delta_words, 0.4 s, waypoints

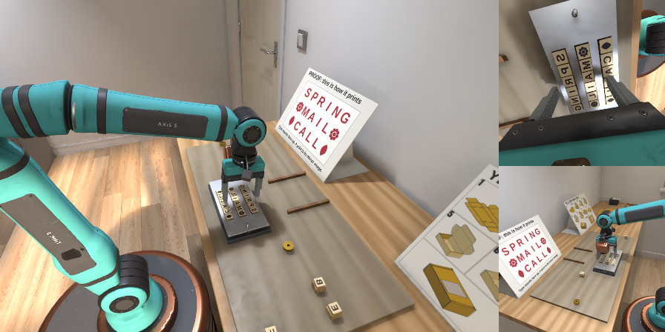R -37 539 602, -10 99 -3, -94 -10 -32, 88. Camera 1419, -1 58 81, 100 2 0

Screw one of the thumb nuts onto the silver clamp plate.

R left 11 up 25 away 46 tipaway 1 ccw 5 tipright 1 close 7
